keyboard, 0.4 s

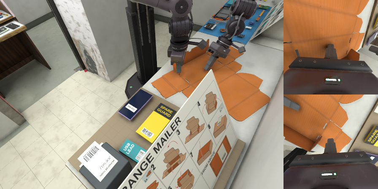R 104 537 573, 3 100 0, -31 1 -95, 0. L 256 611 649, -50 81 -30, -70 -58 -41, 0. Base. Camera 627, -9 77 64, 99 11 0

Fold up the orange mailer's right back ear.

R> d5 f37 s57 e28 j2
